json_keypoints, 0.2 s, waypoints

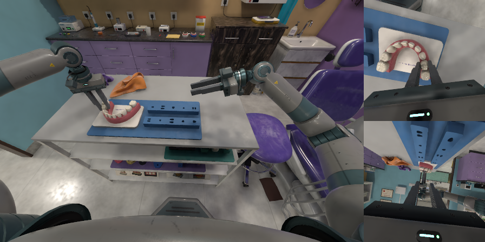R 579 -27 191, 0 95 -31, -100 0 -1, 34. L 570 426 72, 2 0 -100, -36 93 -1, 26. Base. Camera 132 4 512, 63 3 -77, 5 -100 0
{"right": {"points": [578.3, -141.6, 227.9, 605.9, -27.5, 191.1, 551.6, -27.4, 190.6]}, "left": {"points": [566.9, 425.6, 192.4, 561.6, 447.0, 72.2, 578.0, 404.2, 72.6]}, "base": [0.0, 0.0, 0.000]}

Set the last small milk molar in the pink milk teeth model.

{"right": {"points": [578.4, -141.3, 227.9, 605.9, -27.2, 191.1, 551.6, -27.2, 190.6]}, "left": {"points": [567.1, 426.3, 192.2, 559.1, 454.2, 71.9, 580.6, 398.2, 72.5]}}
